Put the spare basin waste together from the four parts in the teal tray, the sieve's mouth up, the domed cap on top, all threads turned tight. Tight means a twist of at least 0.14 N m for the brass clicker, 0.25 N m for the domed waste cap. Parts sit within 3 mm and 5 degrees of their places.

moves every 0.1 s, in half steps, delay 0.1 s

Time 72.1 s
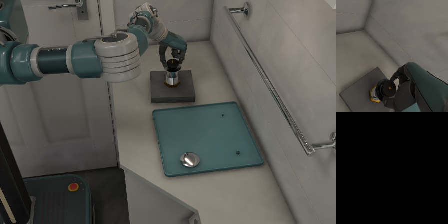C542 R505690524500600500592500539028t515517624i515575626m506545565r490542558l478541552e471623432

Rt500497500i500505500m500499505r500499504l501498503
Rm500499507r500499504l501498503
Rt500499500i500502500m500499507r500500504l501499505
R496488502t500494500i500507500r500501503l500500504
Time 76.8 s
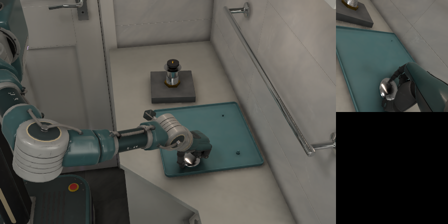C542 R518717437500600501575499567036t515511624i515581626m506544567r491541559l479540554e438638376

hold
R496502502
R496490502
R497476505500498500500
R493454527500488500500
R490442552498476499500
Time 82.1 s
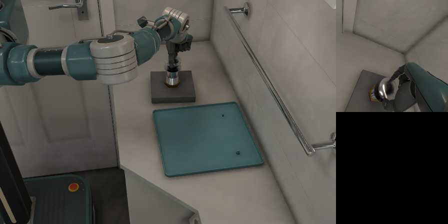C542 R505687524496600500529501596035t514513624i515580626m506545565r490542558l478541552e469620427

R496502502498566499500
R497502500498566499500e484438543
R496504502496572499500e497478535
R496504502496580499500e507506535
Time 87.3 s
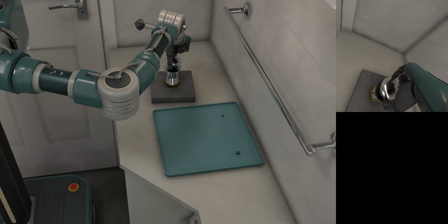C542 R505688524499600500532500595034t514513624i515581625m506544565r490540558l479540553e470643424

R497502500500586500500
R497504500497592500500t503508500i501490499m500501499r499501499l500501499
R496504502497598500500
R498502503498602499500
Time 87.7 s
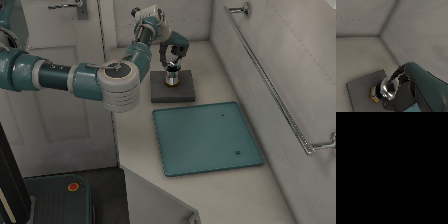C542 R504688524498600501584501555035t515513624i515581625m506544563r490541556l478541551e471638425

R499502502498606499500t502509499i500489499r500502500
R497502500497608500500
R496502502497608500500e504504601
R496502502496608499500
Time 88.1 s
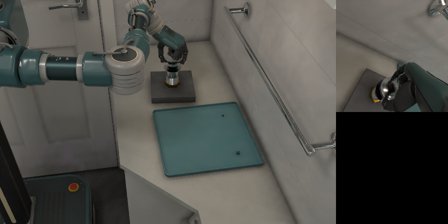C542 R504688524499600503598502479035t515513624i514581625m506545563r490543556l478542551e473638442

R496502502496608502500
R496500502497608500500
R496500502497608500500
R498498503497598500500t501508500i502491500e475432588
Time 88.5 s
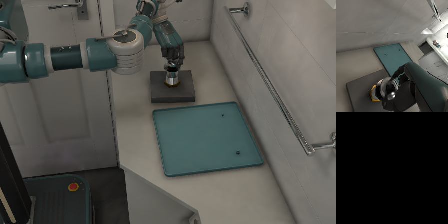C542 R504689524500600502553502415035t515513624i514581625m506545563r490543556l478542551e472639462

R498496503499582502500t501507500
R498496503500556500500t500503500i500495500
R496498502500526500500t500499500i499499500
R497500500500488500500t501498500i499500500
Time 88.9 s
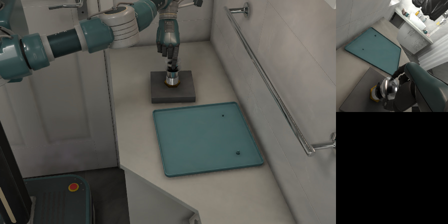C542 R504689524500600501503501400035t515513624i515582625m506545563r490543556l478542551e467629476

R497500500500454500500t501498500i500500499
R496500499500426500500t500497500i500501500e517500448
R498498499500406500500t500496500i500502500
R500500497500396500500t500495500i501504500m500499505r500500503l500499501e513468426
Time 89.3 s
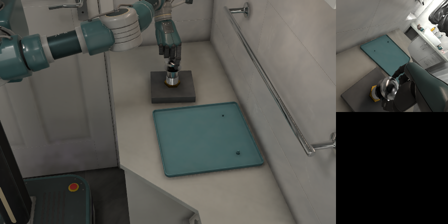C542 R504689524499600501542501409039t515510624i514585625m506545563r490543556l478542551e469627470

R498500499500394500500i501503500m500498507r500498506l500498505
R496500499500394500500m500498507r500499504l500499504
R498500499500394500500m500500506r500497504l501499506
R500500500500394500500m500501504r500498504
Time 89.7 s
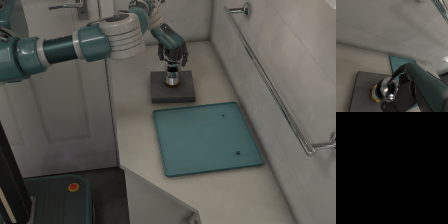C542 R504689524499600501595501468044t516506624i515588625m506543570r490542561l478540555e471622453

R500500500502394501500m500501503l501499504
R497500500502398501500l500500502e492512411
R499498502503402500500r500501501l500500501
R499498502503408500500
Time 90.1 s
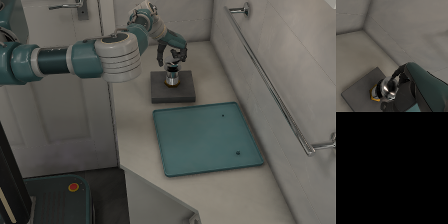C542 R504689524499600500589501545045t515506624i515588625m506544574r490540565l479539559e471623433

R502500501502416501500e493516461
R500500503502424501500r500500501
R500498503502428501500
R499498502502426501500
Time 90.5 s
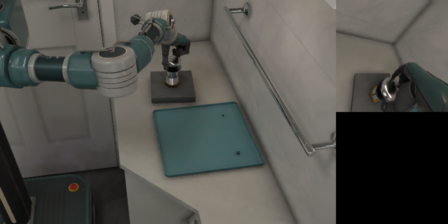C542 R504689524499600500546500589045t515506624i515588625m506544574r490540566l479539559e470626424

R499498502500426500500e510576514
R498498503500418500500e508596533
R499500502500406500500e509584560
R499500502501406498500t499505500i500494500
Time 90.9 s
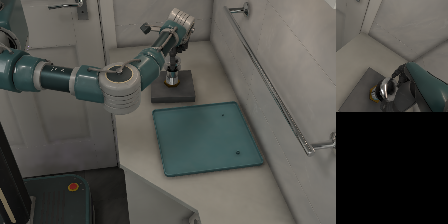C542 R504688524499600500489500599045t515506624i515588625m506544574r490540566l479539559e471641427

R498500503501418498500
R496498502500442500500t500505500i500494500
R497498500498472499500t500504500i500496500
R497498500498494499500t500502500
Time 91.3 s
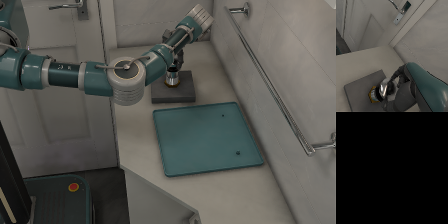C542 R504689524500600501440499580037t515510624i515581625m506544574r490540566l479539559e473647442

Rt500506500i501494500m500500498r500500498l500500499
Rt501509499i501490499m500500497r500500497l501500497
R499500502500516500500m500500497r500500497
R499500502500544500500t501511499i501489499m500500497r500500497l501501497e497500459
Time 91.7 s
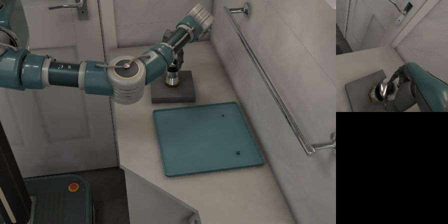C542 R504689524500600500442499581035t515511624i515579625m506544572r490540564l479539557e473647442

R497500500498570499500m500500497r500500497
R497500500498586499500m500500497r500500497l500500498
R497502500500592500500t501510499i500491499m500500497r500500497l500500498e489482436
R497502500500590500500m500500497l500500498
